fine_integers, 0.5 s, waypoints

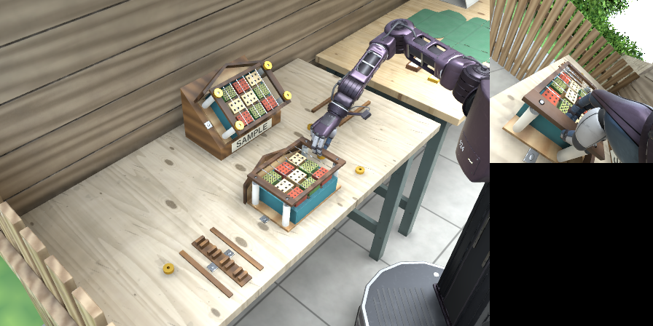R 462 -179 115, 9 7 -99, 75 65 11, 16, tips 12 26 104, 19 54 106, 7 55 105, -8 33 51, -17 32 45. Base. Camera 718 924 1076, -1 -74 -67, -100 2 0
46152,-17934,11477,12879,28049,1524,1585,1175,2609,10378,1917,5410,10550,686,5496,10545,-783,3320,5056,-1702,3179,4548,0,0,0

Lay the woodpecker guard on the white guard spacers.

46180,-17944,10223,12872,28033,1561,103,1426,4159,9828,1767,4510,10250,636,4696,10245,-800,3358,5123,-1802,3179,4548,-6,-8,2
